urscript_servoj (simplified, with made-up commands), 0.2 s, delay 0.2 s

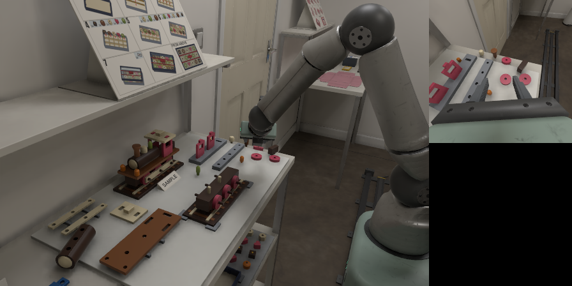R joints -24 24 -33 124 -75 31 128, 514 -190 106, 30 -70 -65, -92 -40 0, 54. Torso joints 454. Base. Camera 165 837 591, 40 -81 -43, -89 -46 4
servoj([-0.4164, 0.4272, -0.5810, 2.1679, -1.3057, 0.5337, 2.2377])
rq_move(131)
set_torso([0.454])
set_base([0.000, 0.000, 0.0000])

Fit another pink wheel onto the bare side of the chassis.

servoj([-0.3454, 0.5216, -0.5737, 2.0884, -1.1927, 0.5643, 2.2207])
